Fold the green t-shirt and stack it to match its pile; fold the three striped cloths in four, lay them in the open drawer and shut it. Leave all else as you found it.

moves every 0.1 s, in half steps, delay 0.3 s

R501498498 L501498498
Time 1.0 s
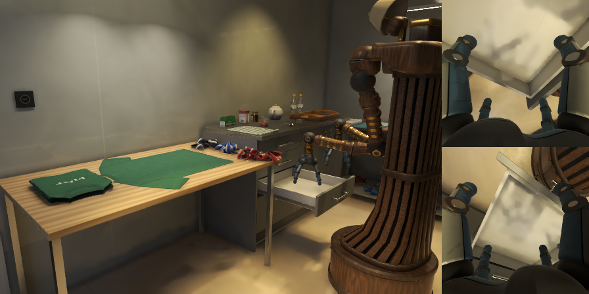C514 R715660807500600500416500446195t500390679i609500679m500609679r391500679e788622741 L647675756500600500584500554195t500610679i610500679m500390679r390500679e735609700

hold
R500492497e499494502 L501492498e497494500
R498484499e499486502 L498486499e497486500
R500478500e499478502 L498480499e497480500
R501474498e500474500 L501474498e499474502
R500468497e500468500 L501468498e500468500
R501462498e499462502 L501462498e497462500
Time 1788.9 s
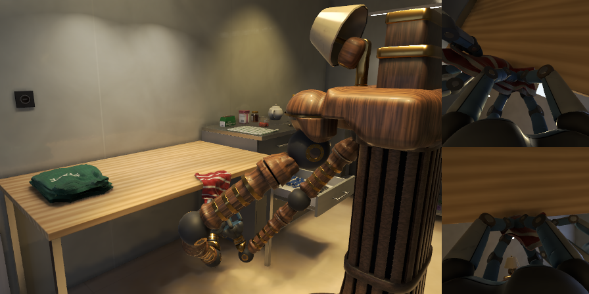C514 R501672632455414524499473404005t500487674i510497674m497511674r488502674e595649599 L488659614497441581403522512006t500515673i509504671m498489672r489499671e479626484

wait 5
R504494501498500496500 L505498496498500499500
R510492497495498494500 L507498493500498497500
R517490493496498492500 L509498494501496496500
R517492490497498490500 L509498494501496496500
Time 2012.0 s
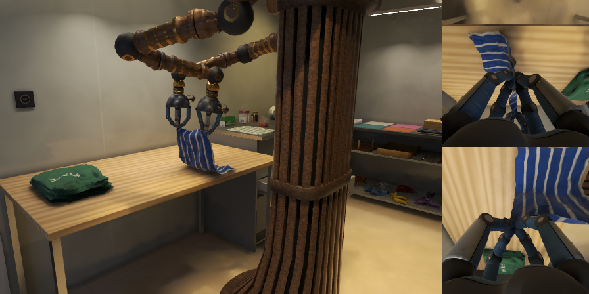C514 R441573677495600505502505400001t500487674i512501673m500508671r492498671e537473712 L481573638483597516500516401000t500507680i514495681m502489682r489501684e410476571

R501536496 L502538497498500499500
R494536491498500499500 L494536491
R487534484500500497500 L487534484498500499500
R485532480500500497500 L484532481
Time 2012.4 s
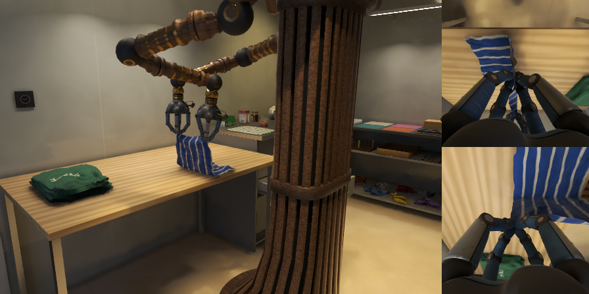C514 R440582677497600503502503400001t500487674i512501673m500508671r492498671e536478710 L481582637485598515500515401000t500507680i514495681m502489682r489501684e411481570

R484532481498500499500 L483534478e493508475
R484532481e472520470 L483534478498500499500e493504478
R485534480498500499500e472520468 L484532481e495506479
R484532481e473524466 L484532481e493508478
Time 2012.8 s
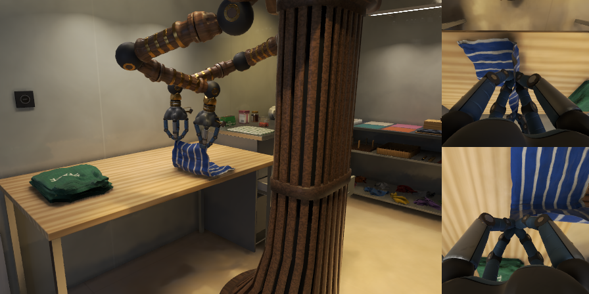C514 R438589674499600501502502400001t500487674i512501673m500508671r492497671e531484705 L479589635486598514500514401000t500507680i514495681m502489682r489501684e411485566

R484532481498500499500e473526466 L484534481
R484532481498500499500e474526464 L484532481500500497500
R484532481498500499500e475526463 L485534480
R484532481498500499500e475524460 L484534481
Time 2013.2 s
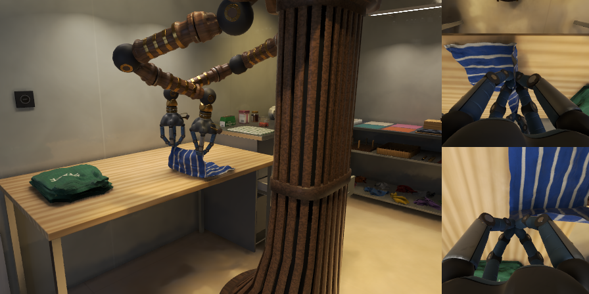C514 R434598670501600500502500400001t500487674i512501673m500508671r492497671e526488699 L474598630486598513500513401000t500507680i514495681m502489682r489501684e410487562

R489532485497502500500e480524466 L487532484497500500500m498553455
R501526498493500507500 L500524497489498505500
R516518512487500515500 L515518513483498510500
R522514521483500517500 L524514522481498513500
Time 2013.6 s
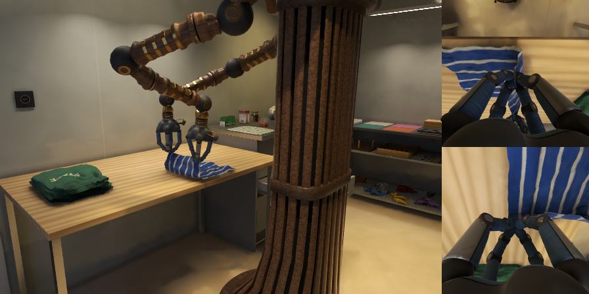C514 R429606666503600498502498400001t500487674i512501673m500508671r492497671e521493691 L470606626488598513501513401000t500507680i514495681m502489682r489501684e410489556

R524512522484500516500 L524512522482498514500
R525504520489500512500 L524504522487500511500
R525494523491502509500 L528496522493500507500
R527492524494500505500e538504527 L529492525494498505500e527506551
